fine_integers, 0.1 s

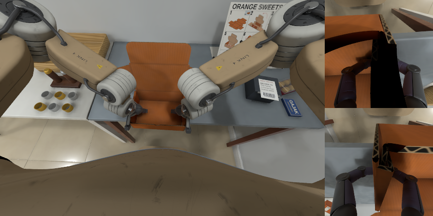R 319 -85 821, 32 0 -95, 2 100 1, 5, tips 0 -13 127, 0 9 127. L 328 140 803, 34 0 -94, 2 100 1, 4, tips 0 12 129, 0 -9 129. Base. Head 3 63. Camera 84 3 1337, 45 2 -89, 4 -100 0
31902,-8526,82095,319,28199,105,533,0,-1341,12656,0,852,12654,32780,14025,80275,272,27985,33,409,0,1212,12910,0,-857,12931,0,0,0,440,11028

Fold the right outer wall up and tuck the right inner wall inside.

31915,-8575,82082,310,28205,72,0,0,-253,12166,0,-815,11768,32775,14115,79756,304,27913,-17,0,0,-278,12012,0,1231,11442,4,1,1,437,11027
